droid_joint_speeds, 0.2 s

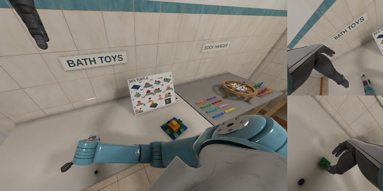R joints 30 -1 -52 95 -16 -97 63, 452 -6 82, 0 -1 -100, 96 -27 1, 45, tips 15 17 124, 24 77 126, 6 77 125. L joints 122 -5 -57 62 64 -114 59, 472 -31 599, 0 0 -100, -100 0 0, 96, tips 15 12 123, 21 -106 124, 4 -106 125. Torso joints 385. Base. Camera 110 -54 634, 61 -50 -62, -63 -77 0

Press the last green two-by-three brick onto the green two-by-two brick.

[0.00, 0.00, -0.05, -0.12, 0.01, 0.10, 0.09, 0.53, 0.000, 0.000, 0.000, 0.000, 0.000, 0.000, 0.000, 0.000, 0.000, -0.01, 0.02, 0.01, 0.03, 0.01, -0.01, 0.01, 0.00, 0.000, 0.000, 0.000, 0.000, 0.000, 0.000, 0.000, 0.000, 0.000, 0.000, 0.000, 0.000, 0.00]
